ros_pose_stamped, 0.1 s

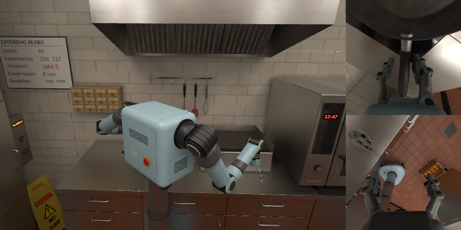R 515 -241 200, 0 0 -100, 0 -100 0, 104. L 269 610 110, -8 33 -94, -32 -90 -29, 46. Camera -564 -697 963, 65 69 -33, 73 -69 1
right_pose: {position: {x: 0.5154, y: -0.2409, z: 0.1996}, orientation: {x: 1.000, y: 0.000, z: 0.000, w: 0.000}}
right_gripper: {position: 0.1040}
left_pose: {position: {x: 0.2693, y: 0.6098, z: 0.1100}, orientation: {x: -0.973, y: 0.156, z: 0.068, w: 0.159}}
left_gripper: {position: 0.0462}

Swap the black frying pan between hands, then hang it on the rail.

right_pose: {position: {x: 0.5156, y: -0.2408, z: 0.1993}, orientation: {x: 1.000, y: 0.000, z: 0.000, w: 0.000}}
left_pose: {position: {x: 0.2693, y: 0.6107, z: 0.1085}, orientation: {x: -0.972, y: 0.156, z: 0.067, w: 0.160}}
